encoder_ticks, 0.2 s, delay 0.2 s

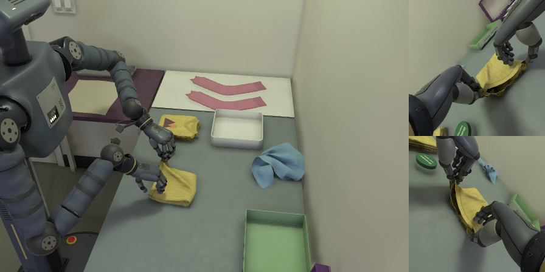R joints 14 15 -55 120 -2 -82 36, 397 19 48, 4 2 -100, 91 40 5, 30, tips 15 25 124, 21 69 125, 4 70 125, -13 70 122, -28 72 109. L joints 22 61 -62 131 3 -48 59, 421 156 73, 24 -11 -97, -88 41 -26, 0, tips 15 -38 125, 20 -50 125, 5 -48 126, -13 -47 122, -28 -48 110. Torso joints 739. Base. Camera 688 -962 1042, -8 79 -60, 99 11 1
2210,2224,1424,3412,2029,1117,2455,30,15,25,124,21,69,125,4,70,125,-13,70,122,-28,72,109,2303,2741,1342,3543,2087,1499,2715,0,15,-38,125,20,-50,125,5,-48,126,-13,-47,122,-28,-48,110,739,0,0,2048

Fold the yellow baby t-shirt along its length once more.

2223,2218,1420,3380,2054,1111,2456,29,15,25,124,21,68,125,4,69,125,-13,70,122,-28,72,109,2303,2741,1342,3543,2087,1499,2715,0,17,-61,116,19,-36,119,5,-42,122,-13,-47,122,-28,-48,110,739,0,0,2048
